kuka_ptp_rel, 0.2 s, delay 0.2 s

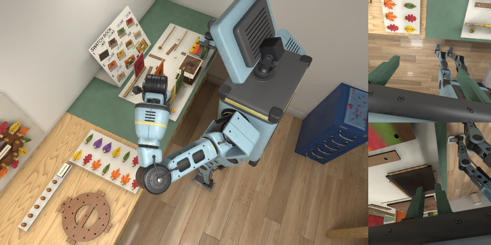R joints 34 48 -24 83 87 -92 -86, 422 -341 888, -9 57 -82, -99 -15 0, 21. L joints 123 71 -81 128 118 -110 62, 283 319 1229, 0 0 -100, 0 -100 0, 110. Torso joints 514. Base. Camera -29 696 2120, 21 -41 -89, -83 -55 6

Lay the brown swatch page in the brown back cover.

R: GRIP(0.6)
